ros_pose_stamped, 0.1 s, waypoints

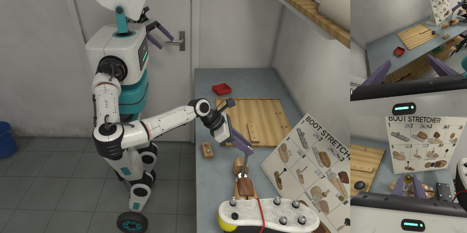R 575 -374 196, 72 0 -70, 1 -100 1, 27. L 203 378 321, 74 -32 -59, -41 -91 -2, 128. Base. Camera 376 -1037 843, -8 79 -60, 100 7 -4
right_pose: {position: {x: 0.5754, y: -0.3741, z: 0.1960}, orientation: {x: 0.921, y: 0.006, z: 0.389, w: 0.002}}
right_gripper: {position: 0.0272}
left_pose: {position: {x: 0.2032, y: 0.3778, z: 0.3212}, orientation: {x: 0.873, y: -0.189, z: 0.442, w: 0.085}}
left_gripper: {position: 0.1280}
base: {forward: 0.0000, left: 0.0000, turn_left: 0.000}

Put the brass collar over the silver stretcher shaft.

right_pose: {position: {x: 0.5746, y: -0.3743, z: 0.1725}, orientation: {x: 0.921, y: 0.005, z: 0.390, w: -0.001}}
right_gripper: {position: 0.0001}
left_pose: {position: {x: 0.2032, y: 0.3777, z: 0.3212}, orientation: {x: 0.873, y: -0.189, z: 0.442, w: 0.085}}
base: {forward: 0.0002, left: 0.0001, turn_left: 0.000}
